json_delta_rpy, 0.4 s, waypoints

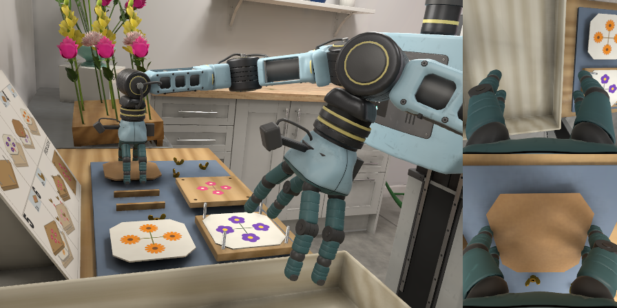R 563 -376 23, 0 0 -100, 1 -100 0, 112, tips 19 -75 126, 19 77 125, -19 76 125, -19 -76 126. L 447 224 147, 30 -12 -94, -1 -99 12, 112, tips 19 66 131, 19 -66 131, -19 -66 131, -19 66 131. Base. Camera 674 623 376, -34 -90 -28, -94 33 9

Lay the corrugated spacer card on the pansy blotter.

{"right": {"position": {"x": -5.3, "y": 11.3, "z": 52.9}, "rotation": {"roll": -0.4, "pitch": -0.4, "yaw": -0.1}, "thumb": {"thumb_x": 0.0, "thumb_y": 4.9, "thumb_z": 2.4}, "index": {"index_x": 0.0, "index_y": -7.5, "index_z": 4.2}, "middle": {"middle_x": 0.0, "middle_y": -7.6, "middle_z": 3.5}, "ring": {"ring_x": 0.0, "ring_y": 5.2, "ring_z": 2.5}}, "left": {"position": {"x": 1.1, "y": -0.2, "z": 0.0}, "rotation": {"roll": 0.1, "pitch": 0.0, "yaw": 0.0}, "thumb": {"thumb_x": 0.0, "thumb_y": 0.1, "thumb_z": 0.0}}, "base": {"forward": 0.2, "left": 0.2, "turn_left": 0.0}}
